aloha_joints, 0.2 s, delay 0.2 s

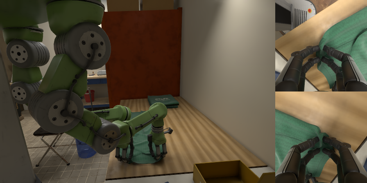R joints 7 -32 61 64 145 112 -105, 414 -230 16, 2 3 -100, -47 -88 -4, 7, tips 19 -11 145, 18 11 146, -18 10 145, -18 -11 145. L joints -55 -16 44 69 37 -118 -76, 304 -107 15, 4 0 -100, 98 17 4, 3, tips 19 10 144, 18 -10 144, -18 -9 144, -18 8 144. Torso joints 772. Base. Camera -152 -552 533, 77 59 -25, 60 -80 -5
[-0.960, -0.277, 0.769, 1.199, 0.653, -2.053, -1.324, 0.03, 0.019, 0.010, 0.144, 0.018, -0.010, 0.144, -0.018, -0.009, 0.144, -0.018, 0.008, 0.144, 0.122, -0.563, 1.073, 1.113, 2.538, 1.957, -1.835, 0.05, 0.019, -0.011, 0.145, 0.018, 0.011, 0.146, -0.018, 0.010, 0.145, -0.018, -0.011, 0.145, 0.772, 0.000, 0.000, 0.000]

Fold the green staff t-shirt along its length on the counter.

[-0.948, -0.272, 0.765, 1.194, 0.656, -2.050, -1.337, 0.00, 0.019, -0.009, 0.134, 0.018, 0.018, 0.129, -0.018, 0.018, 0.128, -0.018, -0.019, 0.128, 0.105, -0.553, 1.066, 1.104, 2.532, 1.955, -1.819, 0.00, 0.019, 0.007, 0.135, 0.018, -0.018, 0.129, -0.018, -0.018, 0.130, -0.018, 0.017, 0.130, 0.771, 0.000, 0.000, 0.000]
